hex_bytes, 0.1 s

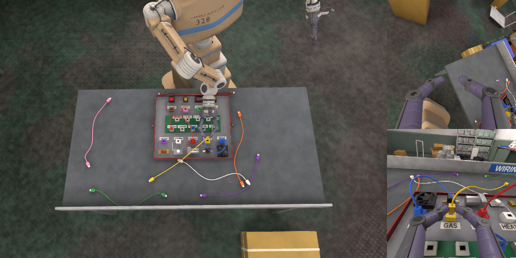R 67 1370 458, -2 43 -90, -100 -2 1, 8, tips 0 -12 146, 0 13 147. L 583 1156 875, 29 80 -52, -37 -41 -83, 27, tips 0 22 146, 0 -22 146. Base. Camera 1437, 0 94 34, 100 0 0

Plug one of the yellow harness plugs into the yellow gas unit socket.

7E88018247FE80E7FFFFF800800800800800800800800800800800800C99800800800800800800800800800
